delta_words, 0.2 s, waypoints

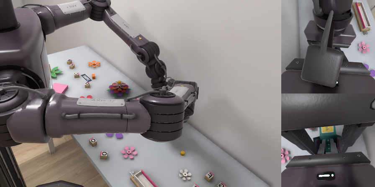R 156 707 685, -17 93 33, 90 0 45, 14. L 157 653 685, 28 78 -55, -89 0 -45, 54. Base. Camera 733, 4 61 79, 100 -7 0

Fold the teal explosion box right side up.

R down 7 tipaway 0 L down 3 away 1 ccw 1 B500500500
